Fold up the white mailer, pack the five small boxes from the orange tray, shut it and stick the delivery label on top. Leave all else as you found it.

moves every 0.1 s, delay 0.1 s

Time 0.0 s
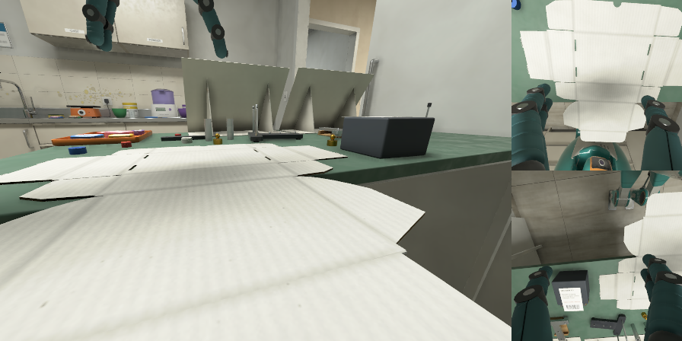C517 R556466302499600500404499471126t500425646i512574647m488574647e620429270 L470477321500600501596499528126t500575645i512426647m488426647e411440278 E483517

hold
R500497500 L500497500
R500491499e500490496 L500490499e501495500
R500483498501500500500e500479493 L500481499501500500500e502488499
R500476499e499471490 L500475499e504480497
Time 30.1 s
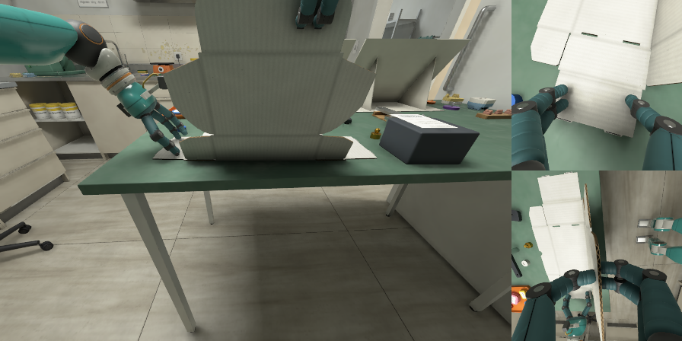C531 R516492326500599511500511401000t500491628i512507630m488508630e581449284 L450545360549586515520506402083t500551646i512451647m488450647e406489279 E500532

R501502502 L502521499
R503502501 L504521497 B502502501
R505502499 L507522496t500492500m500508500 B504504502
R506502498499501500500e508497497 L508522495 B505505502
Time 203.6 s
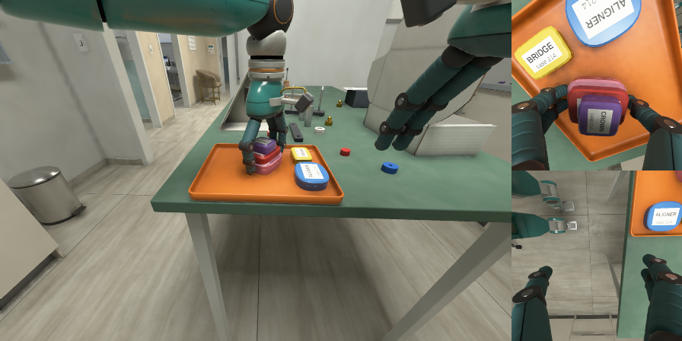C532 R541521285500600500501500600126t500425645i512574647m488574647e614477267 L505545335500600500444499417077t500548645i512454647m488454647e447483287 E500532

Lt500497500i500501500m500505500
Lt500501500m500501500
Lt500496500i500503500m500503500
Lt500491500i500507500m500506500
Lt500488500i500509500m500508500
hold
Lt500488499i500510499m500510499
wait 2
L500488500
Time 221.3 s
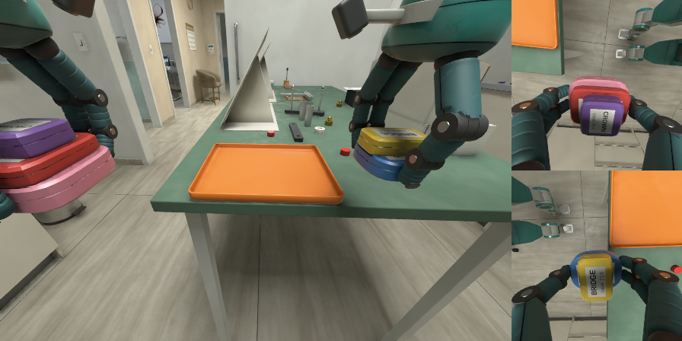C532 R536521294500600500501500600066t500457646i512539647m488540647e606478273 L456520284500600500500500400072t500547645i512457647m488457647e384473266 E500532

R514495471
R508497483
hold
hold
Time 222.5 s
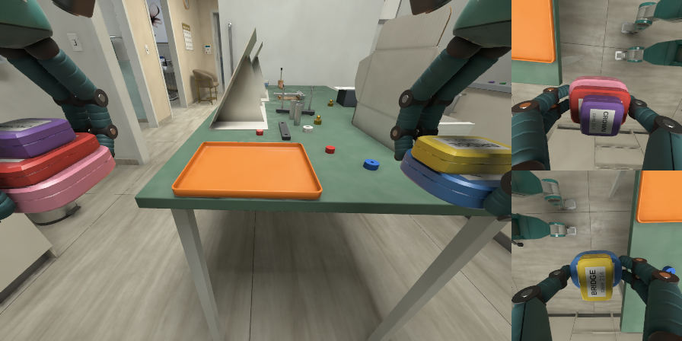C532 R541520284500600500500500600066t500457646i512539647m488540647e612476268 L456520284500600500500500400072t500547645i512457647m488457647e383473267 E500532

B486467493
B487468493
B488470494
B489474495
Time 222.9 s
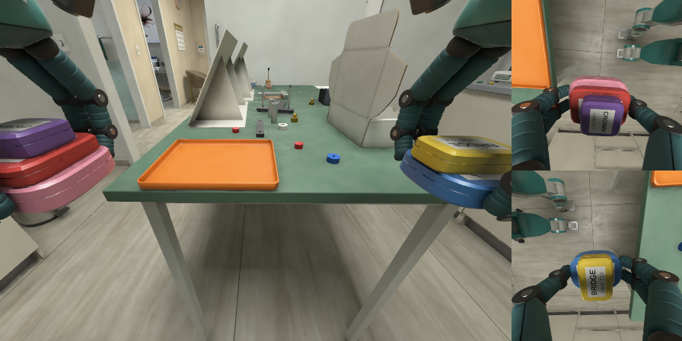C532 R541520284500600500500500600066t500457646i512539647m488540647e612476268 L456520284500600500500500400072t500547645i512457647m488457647e382474267 E500532

B491479496
B494485497
B497492498
B500497499
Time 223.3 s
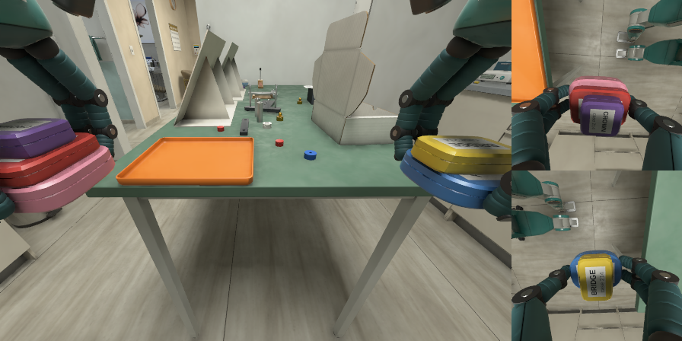C532 R541520284500600500500500600066t500457646i512539647m488540647e613476268 L456520284500600500500500400072t500547645i512457647m488457647e383473267 E500532

B500498500
B500495500
B500490500
B500487500
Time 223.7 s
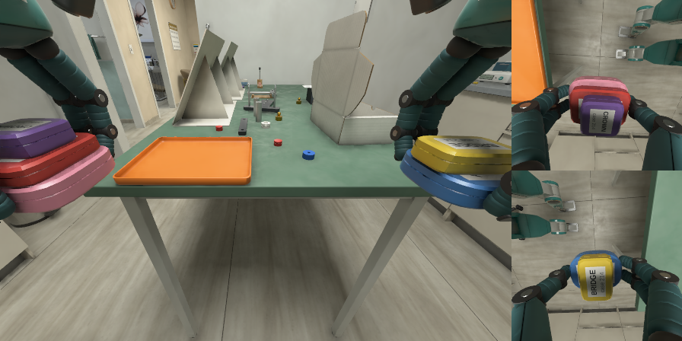C532 R541520284500600500500500600066t500457646i512539647m488540647e614476267 L456520284500600500500500400072t500547645i512457647m488457647e384473266 E500532

B500484500
B500481500
B500478501
B500476501
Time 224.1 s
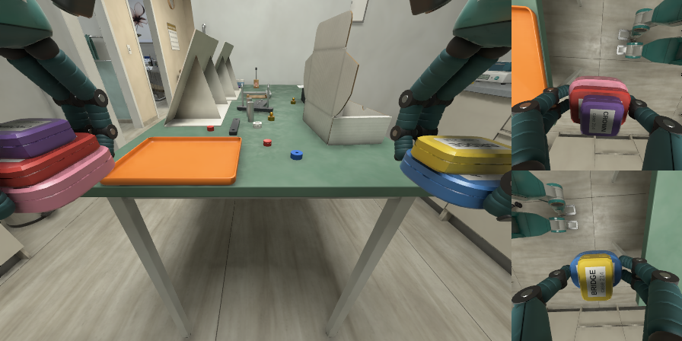C532 R541520284500600500500500600066t500457646i512539647m488540647e613476267 L456520284500600500500500400072t500547645i512457647m488457647e383473266 E500532

B500474500
B500472500
B500470500
B500467500
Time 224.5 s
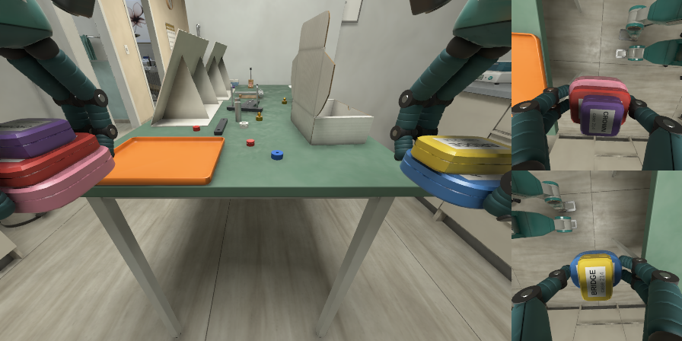C532 R541520284500600500500500600066t500457646i512539647m488540647e612476267 L456520284500600500500500400072t500547645i512457647m488457647e383473266 E500532

B500465500
B500465500
B500464500
R499500500 B500462500
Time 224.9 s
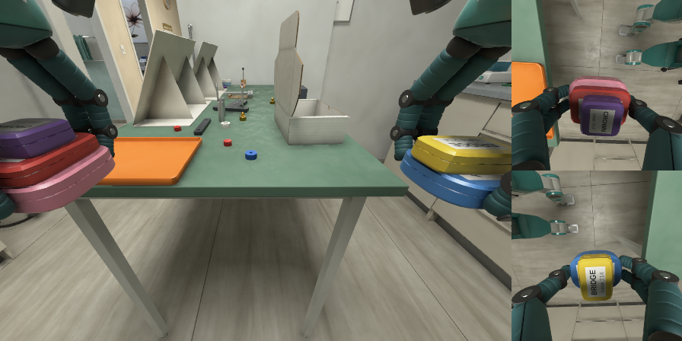C532 R541520284500600500500500600066t500457646i512539647m488540647e614476267 L456520284500600500500500400072t500547645i512457647m488457647e384473266 E500532

B500461501
B500461501
B500461500
B500461500
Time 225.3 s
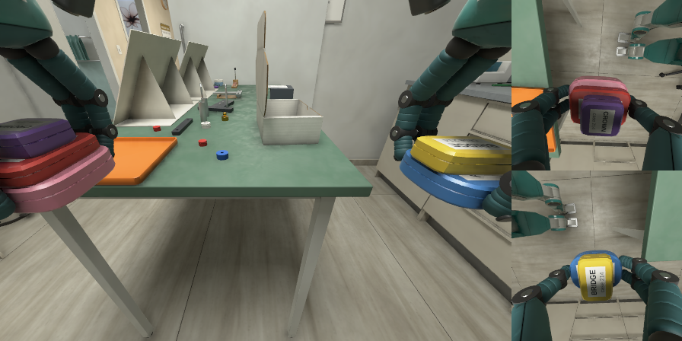C532 R541520284500600500500500600066t500457646i512539647m488540647e611476267 L456520284500600500500500400072t500547645i512457647m488457647e382473266 E500532

B500462500
B500463500
B500463500
B500464500
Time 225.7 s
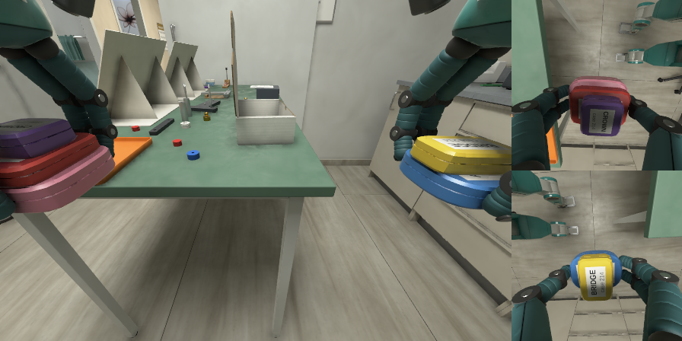C532 R541520284500600500500500600066t500457646i512539647m488540647e612476267 L456520284500600500500500400072t500547645i512457647m488457647e382473266 E500532

B500465500
B500467501
B500469501
B500471500
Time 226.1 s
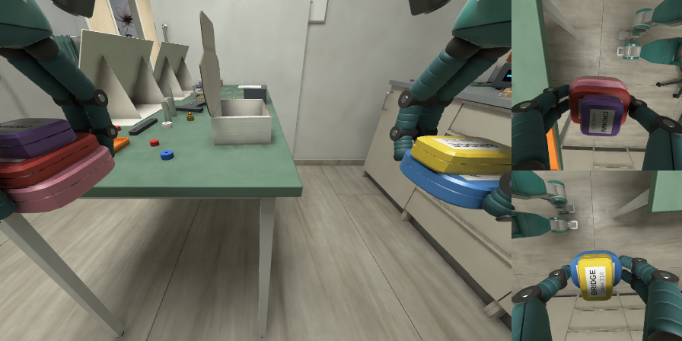C532 R541520284500600500500500600066t500457646i512539647m488540647e614476267 L456520284500600500500500400072t500547645i512457647m488457647e384473266 E500532

B500474500
B500476500
B500478500
B500481500
